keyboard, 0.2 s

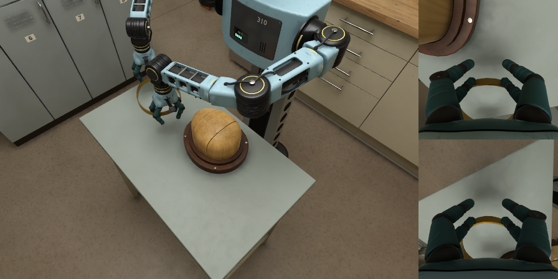R -252 775 864, 0 100 1, 94 0 34, 46, tips 19 -31 131, 19 31 131, -19 32 131, -19 -33 131. L -152 776 651, 0 100 -1, -91 0 -41, 46, tips 19 31 131, 19 -31 131, -19 -31 131, -19 32 131. Base. Camera 1655, 0 82 57, 100 0 0

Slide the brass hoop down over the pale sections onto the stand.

R> d2 r29 s1 ring 0 1 -1 L> d1 r29
